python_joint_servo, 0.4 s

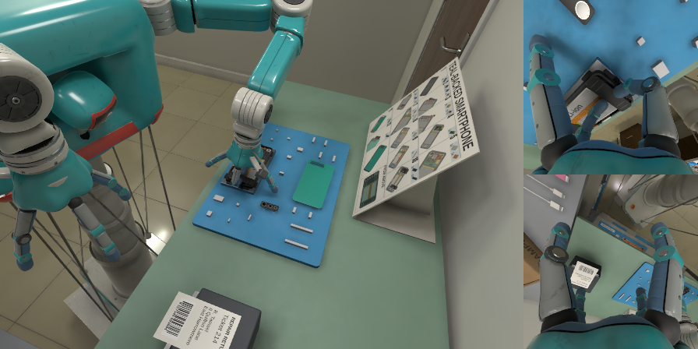R joints 88 54 -61 121 104 -97 -3, 356 -150 223, 0 0 -100, 0 100 0, 126, tips 0 -73 123, 72 0 123, 0 72 123, -72 0 123. L joints 79 60 -91 120 -93 69 1, 356 210 31, -10 -3 -99, 28 -96 0, 16, tips 0 14 111, 90 0 114, 0 -15 111, -90 0 113. Torso joints 460. Camera 692 -221 592, -38 60 -70, 81 59 6
right.servo_j([1.539, 0.937, -1.070, 2.108, 1.807, -1.694, -0.051])
right.gripper.move(0.126)
right.move_thumb(0.000, -0.073, 0.123)
right.move_index(0.072, 0.000, 0.123)
right.move_middle(0.000, 0.072, 0.123)
right.move_ring(-0.072, 0.000, 0.123)
left.servo_j([1.378, 1.039, -1.590, 2.092, -1.617, 1.209, 0.024])
left.gripper.move(0.016)
left.move_thumb(0.000, 0.014, 0.111)
left.move_index(0.090, 0.000, 0.114)
left.move_middle(0.000, -0.015, 0.111)
left.move_ring(-0.090, 0.000, 0.113)
torso.move(0.460)

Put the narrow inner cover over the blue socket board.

left.servo_j([1.375, 1.035, -1.592, 2.090, -1.622, 1.207, 0.027])
left.gripper.move(0.015)
left.move_index(0.090, 0.000, 0.113)
left.move_ring(-0.090, 0.000, 0.114)
